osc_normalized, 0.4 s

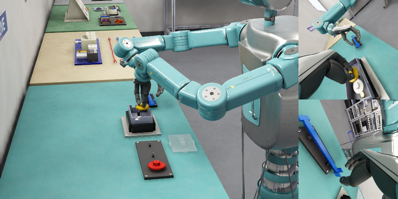R 490 -212 66, 0 47 -88, -100 0 0, 34, tips 15 22 125, 21 71 126, 4 72 125. L 548 -26 98, 0 -3 -100, -19 98 -3, 5, tips 15 -35 124, 21 -55 125, 4 -56 125. Base. Camera 740 1701 738, -12 -93 -34, -99 13 -1

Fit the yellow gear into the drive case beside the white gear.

[0.000, 0.000, 0.000, 0.000, 0.000, 0.000, 0.29, 0.000, 0.000, 0.000, 0.000, 0.000, 0.000, 0.000, 0.000, 0.000, 0.005, -0.020, -0.025, 0.000, 0.000, 0.000, 1.00, 0.006, -0.016, -0.004, -0.001, 0.012, 0.000, -0.001, 0.011, 0.000, 0.000, 0.000, 0.000]
